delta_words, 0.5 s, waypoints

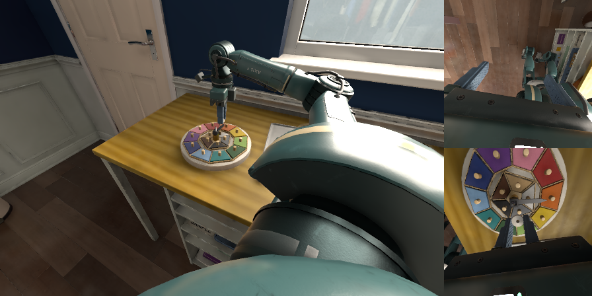R -1 317 544, 0 100 0, 27 0 96, 21. L -386 21 -179, 0 100 0, 61 0 79, 110. Base. Head -52 40. Camera 444, 0 64 77, 100 0 0

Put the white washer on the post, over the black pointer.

R left 21 down 21 away 1 tipaway 0 close 21 L right 0 B500500500
